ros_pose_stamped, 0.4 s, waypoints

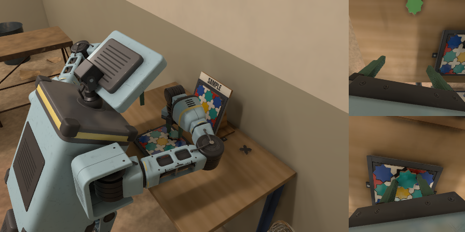R 467 -9 51, -1 1 -100, 37 -93 -1, 51. L 425 241 128, 0 0 -100, -23 -97 0, 110. Base. Camera -75 -806 878, 45 66 -60, 83 -56 0
right_pose: {position: {x: 0.4671, y: -0.0094, z: 0.0510}, orientation: {x: -0.982, y: -0.186, z: 0.002, w: 0.004}}
right_gripper: {position: 0.0515}
left_pose: {position: {x: 0.4252, y: 0.2414, z: 0.1285}, orientation: {x: 0.994, y: -0.113, z: -0.001, w: 0.002}}
left_gripper: {position: 0.1100}
base: {forward: 0.0000, left: 0.0000, turn_left: 0.000}

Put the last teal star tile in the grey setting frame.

right_pose: {position: {x: 0.4661, y: -0.0007, z: 0.0497}, orientation: {x: -0.982, y: -0.188, z: 0.002, w: 0.005}}
right_gripper: {position: 0.0467}
left_pose: {position: {x: 0.4380, y: 0.2695, z: 0.1398}, orientation: {x: 0.996, y: -0.094, z: 0.003, w: 0.001}}
base: {forward: -0.0003, left: 0.0000, turn_left: 0.000}
